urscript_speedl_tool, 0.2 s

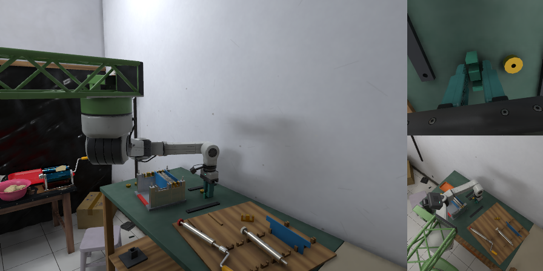R 44 546 1156, 0 100 0, -54 0 84, 25. Base. Camera 569, 1 21 98, 100 -4 0

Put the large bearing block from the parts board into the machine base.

speedl(in_tool([0.002, -0.001, -0.014, 0.00, 0.00, 0.00]), a=5)
rq_move(188)
set_base([0.000, 0.000, 0.00])
